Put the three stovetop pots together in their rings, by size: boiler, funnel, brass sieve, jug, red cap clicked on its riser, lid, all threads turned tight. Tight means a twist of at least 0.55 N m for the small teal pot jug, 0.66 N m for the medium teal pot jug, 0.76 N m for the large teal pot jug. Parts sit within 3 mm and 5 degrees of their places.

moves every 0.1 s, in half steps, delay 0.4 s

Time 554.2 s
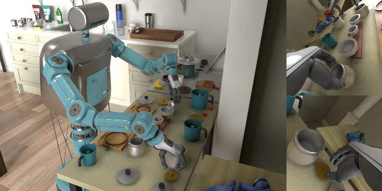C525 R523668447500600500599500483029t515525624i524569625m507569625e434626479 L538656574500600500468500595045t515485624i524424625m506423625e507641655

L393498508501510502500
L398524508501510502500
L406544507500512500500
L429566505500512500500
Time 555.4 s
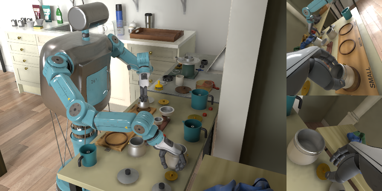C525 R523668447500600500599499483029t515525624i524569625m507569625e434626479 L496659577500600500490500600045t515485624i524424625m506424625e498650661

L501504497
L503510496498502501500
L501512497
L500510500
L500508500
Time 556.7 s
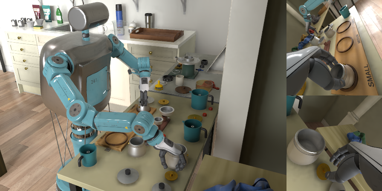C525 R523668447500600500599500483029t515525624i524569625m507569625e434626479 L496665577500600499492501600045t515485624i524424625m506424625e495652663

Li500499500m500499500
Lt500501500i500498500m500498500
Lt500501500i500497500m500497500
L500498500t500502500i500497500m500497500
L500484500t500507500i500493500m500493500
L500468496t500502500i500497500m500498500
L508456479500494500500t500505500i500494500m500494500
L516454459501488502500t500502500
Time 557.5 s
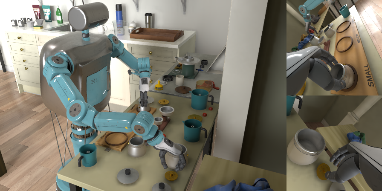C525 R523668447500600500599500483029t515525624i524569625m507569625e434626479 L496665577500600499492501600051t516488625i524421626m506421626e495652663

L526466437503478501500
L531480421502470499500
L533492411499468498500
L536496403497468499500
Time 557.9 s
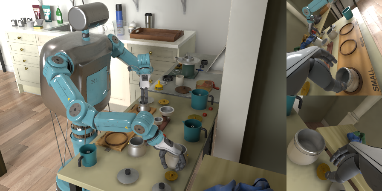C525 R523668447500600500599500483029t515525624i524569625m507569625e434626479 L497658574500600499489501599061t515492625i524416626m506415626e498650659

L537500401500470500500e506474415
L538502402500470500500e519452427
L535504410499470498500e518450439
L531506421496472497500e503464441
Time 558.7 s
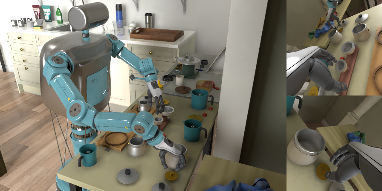C525 R523668447500600500599500483029t515525624i524569625m507569625e434626479 L511654537499600501448499586065t515493625i524414626m506413626e505639624

hold
hold
L500508500498500501500
L500516500t500498500i500502500m500503500
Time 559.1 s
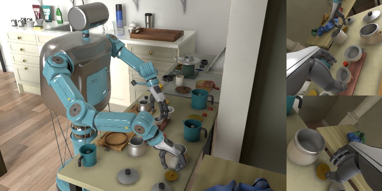C525 R523668447500600500599500483029t515525624i524569625m507569625e434626479 L514656530500600501443500582065t515493625i524414626m506413626e504636617

L500528500i499500500m500501500
L500536500t500494500i499502500m500503500
L500530500t500501500i500499500m500501500
L500516500t500497500i500502500m500503500
L500508500t500499500i500501500
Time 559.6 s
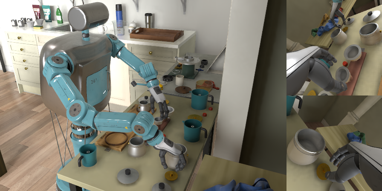C525 R523668447500600500599500483029t515525624i524569625m507569625e434626479 L514658530500600500443500582064t515493625i524414626m506413626e503637618

Lt500496500i500507500m500505500
L500502500t500496500i500504500m500505500
Lt499496500i500504500m500505500
Lt499496500i500504500
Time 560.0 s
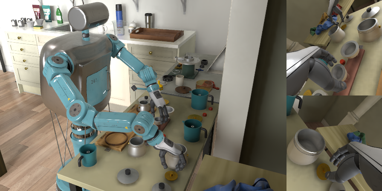C525 R523668447500600500599500483029t515525624i524569625m507569625e434626479 L514663530500600500443500582060t515491625i524415626m506416626e502640619

Lt500499500i500501500
Lt500495499i500503499m500503499
Lt501493499i500503499m500504499
hold
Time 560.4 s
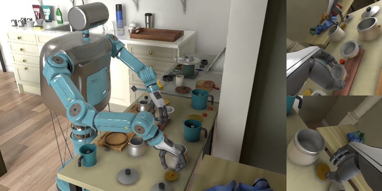C525 R523668447500600500599500483029t515525624i524569625m507569625e434626479 L514664530500600500443500582051t515486625i524420626m506421626e502640619

Lt500493499i500504500m500506499
L500498500
L500484500t500493499
L499468503
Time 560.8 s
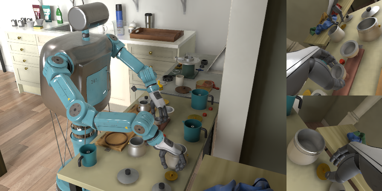C525 R523668447500600500599500483029t515525624i524569625m507569625e434626479 L514664530500600500443500582046t515484624i524423625m506423625e502640619

L497456508500504500500m500504499
L493450519500510500500t500494500i500502500
L483456543500516500500t500495500
L474468567500524500500i500501500m500503500
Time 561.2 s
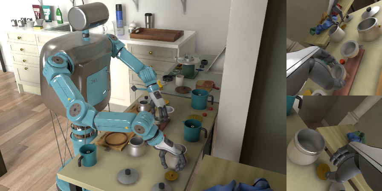C525 R523668447500600500599500483029t515525624i524569625m507569625e434626479 L514663530500600500443500582045t515484624i524424625m506424625e502640619

L468480586500530500500t500496500
L464488597501532502500t500497500m500502500
L461492600501530502500i499500500
L459494601503530501500t500498500
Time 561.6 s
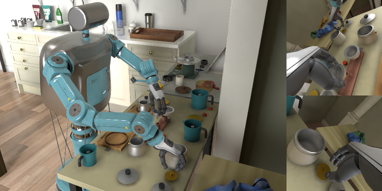C525 R523668447500600500599500483029t515525624i524569625m507569625e434626479 L512653534500600499448501586045t515484624i524424625m506424625e505637621

L462496598503532501500
L465500590501534502500
L470514576501524502500t500496499
L476528558501514502500t500495499
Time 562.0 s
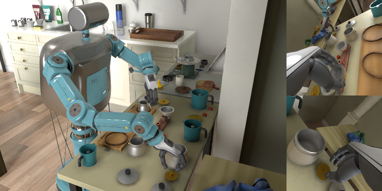C525 R523668447500600500599500483029t515525624i524569625m507569625e434626479 L505650554500600499468501595046t515485625i524424625m506423626e507640638

L487536533i501502500m500503499
L496536511t500495500m500504499
L500524500502500499500t500494500
Lt500495500
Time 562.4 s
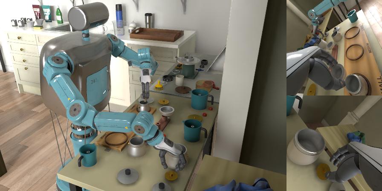C525 R523668447500600500599500483029t515525624i524569625m507569625e434626479 L497650573500600499489501599047t515485625i523423625m506423626e506642656

hold
Lt500497500i499501500m500503500
R500502500 Li499500500
R500506500501502502500 L500502500t500498500m500502500
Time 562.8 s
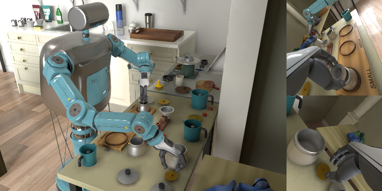C525 R523668447500600500599500483029t515525624i524569625m507569625e434626479 L496657577500600499491501600046t515485624i524424626m506423626e503644663

R501514502t500503500i500497500m500497500 L501506502
R501526502t500505500i500495500m500495500 L503510501
R500536500t500505500i500495500m500495500 L500510500
R500530500t500503499i500498499m500499499 L499508498
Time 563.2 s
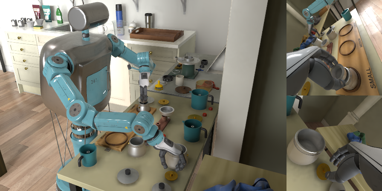C525 R523668447500600500599499483029t515525624i524569625m507569625e434626479 L496657577500600500491500600046t515485625i524424626m506424626e503644663

R500516500t500506498i499497499m500498499 L500508500
R500506500t500504500i500495500m500495500 L500512500t500498500
Rt500502501i500497501m500497501 L500518500
R500502500t500501501i500497501m500496501 L500520500
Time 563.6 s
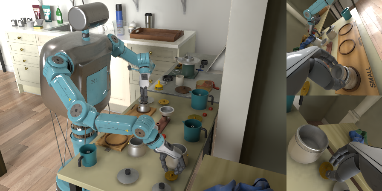C525 R523673447500600500598501482021t515529625i524565626m507565625e435627480 L496659577500600500491500600047t515485625i523423626m506423626e502645664

Rt500503500i500495500m500495500 L500518500
Rt500505500i500494500m500495500 L500510500
Ri500494500m500494500
Rt500499500i500494500m500499500
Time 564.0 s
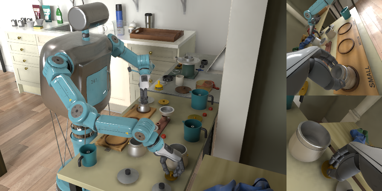C525 R523675447500600500598500482013t515533624i524561625m507561625e435628481 L496661577500600500491500600047t515486625i523423626m506424626e501646665

Rt500502499i500498499m500498499
Rt500507498i499498498m500497498
Rt500509497
R500496500t500507498
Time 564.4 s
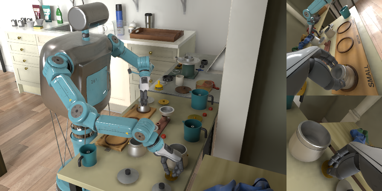C525 R523676447500600500598500482006t516536625i524556626m507557626e435628481 L496663577500600500491500600047t515486625i523423626m506424626e500647665

R500482500 Lt500499500m500501500
R500464500500498500500t500504499 Lt500501500i500499500m500499500
R500438500500494500500 Lt500502500i500498500m500498500
R500414500500492500500 L500498500t500502500i500497500m500498500
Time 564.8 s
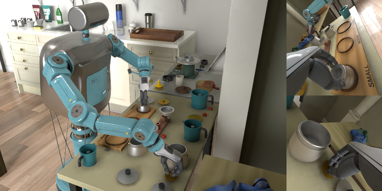C525 R523676447500600500598500482004t515536624i524555625m507556625e435628481 L496663577500600500491500600047t515486625i523423626m506424626e500647665

R500400509500492500500 L500484500t500503500i500497500m500497500
R495398522500490500500 L501470502501498502500t500503500i500497500
R490408545500488500500 L504464505499494512500t500507500i500492500m500491500
R487424566501488502500e485490487 L508464507496488520500t500512500i500487500m500487500
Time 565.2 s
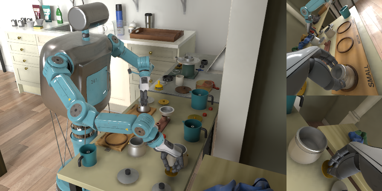C525 R523668447500600500599500484004t515536624i524555625m507557626e435626480 L496664577500600500491500600049t515487625i523423626m506422626e500647666

R484450587501488502500t501506498m499496498e479504488 L518468514496484524500t500510500
R481472600500490500500t501507498i500497499 L521474521497484526500m500493499
R479490605503490501500 L521482521496482529500
R480498607503490501500t500507498 L520488519494482529500
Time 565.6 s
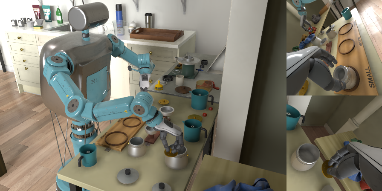C525 R522647452500600500600500491004t515536624i524555625m507557626e434620477 L496658577496600500489500599057t515490625i523418626m506418626e502645664

R480502607503490501500m500496498 L520492519491482528500
R478502608503490501500 L518492520489480529500t500499500
R478500608500492500500 L520492524489480529500
R480500607500492500500 L523494525489480529500
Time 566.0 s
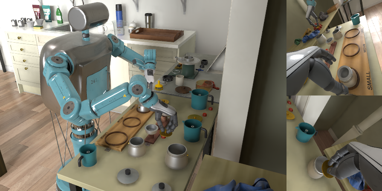C525 R518640472500600499600500499004t516537624i524555625m506556625e430622475 L499653581478597495477500597078t515500625i523407626m506407625e502643668

R480502607503490501500 L524494526489482527500
R479500605503490501500 L524494526488482526500
R479500605501490502500 L523496529486480527500
R480500607500490500500 L523496529484480527500
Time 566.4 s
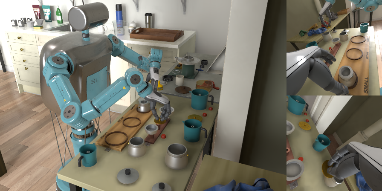C525 R513640495500600499600500506003t516537624i524554625m506556625e429627477 L503650585459590484464500593078t515500625i523407626m506407625e498644676

R480500607500490500500 L523496529484482527500
R479500605501492502500 L522498527483482526500
R479500605501492502500 L521498526482482524500
R479500605500490500500 L518500525482480524500
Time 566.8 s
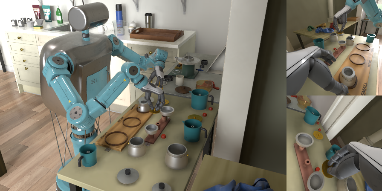C525 R509640517500600500599500513003t516537624i524554625m506556625e434631481 L507649590445578469451500587077t515499625i523407626m506407625e492644684

R477500606502490499500e543498548 L515500522481480525500e461510521
R478502608502490499500e542478538 L514500520480482523500
R479510605500490500500e541462527 L515502522481482520500
R480524598501488502500e539456521 L515504522482484517500
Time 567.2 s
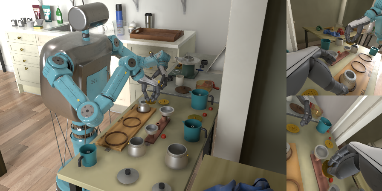C525 R504640540499600500598501519003t516537624i524554625m506556625e442633490 L512647595437561452439500579077t515499625i523407626m506407625e485646690

R483546581501488502500e525468515 L517506523484486514500
R487560561503490501500e509496515 L517508521488490512500
R493556537502494499500e498518510 L510506513493494508500
R498546514502496499500
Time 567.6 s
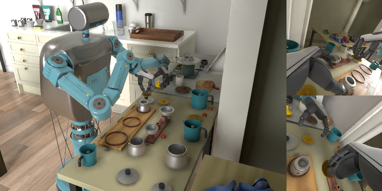C525 R500641563500600500597500526003t516537624i524554625m506556625e451629498 L515647599436542435429500570077t515499625i523407626m506407625e476649693

R501524502
R499508498
hold
hold
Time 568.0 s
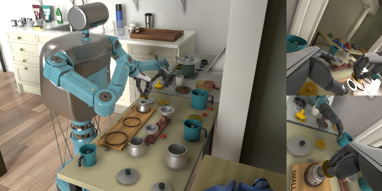C525 R496652577499600500594501533003t516537624i524554625m506556625e455627502 L518647603439530427423500564077t515499625i523407626m506407625e471652693

R496504502498500496500
R494508501498500492500
R492510502499500489500
R491510500499500489500
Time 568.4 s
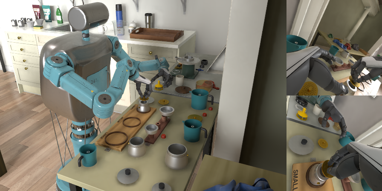C525 R497655577500600500594500534003t516537624i524554625m506556625e454629501 L518647603439530427423500564077t515499625i523407626m506407625e471652693

R494510501
R498510501
R500510500
R500510500
